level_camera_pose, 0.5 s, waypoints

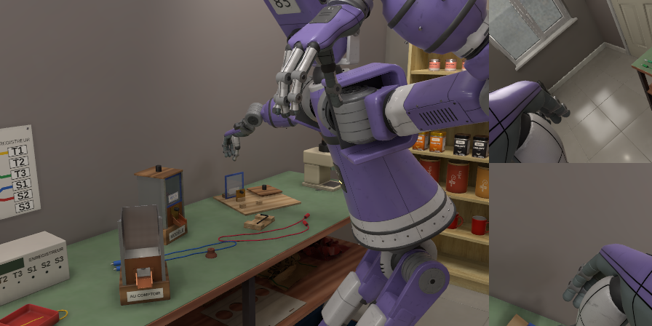R -60 424 1900, -11 99 12, -61 -17 78, 30, tips 15 24 124, 21 70 126, 4 69 125, -13 70 121. L 93 82 707, 0 100 0, 77 0 64, 96, tips 15 12 123, 21 -106 124, 4 -106 125, -13 -107 122. Base. Camera 611, 0 23 97, 100 2 0
R485606725489599512439483578030t500500500i500500500m500500500r500500500 L523520427500600500577500564096t500500500i500500500m500500500r500500500 B500500500

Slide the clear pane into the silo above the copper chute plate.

R487618730489599513438483576030t500499500
